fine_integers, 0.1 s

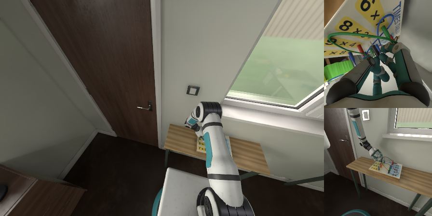R 581 -86 103, 0 -80 -60, 1 -60 80, 15, tips 0 28 100, 24 -8 146, 9 5 144, -7 4 143, -23 -8 146. Base. Camera 20 208 1016, 65 17 -74, 25 -97 0
58079,-8579,10289,22186,69,-73,1458,0,2762,9972,2365,-790,14623,894,479,14406,-720,371,14302,-2328,-777,14619,0,0,0

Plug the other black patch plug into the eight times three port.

58122,-8517,10235,22196,123,-52,0,0,2749,9903,2356,-791,14627,104,359,14063,30,239,13948,-2329,-780,14625,-1,-1,0
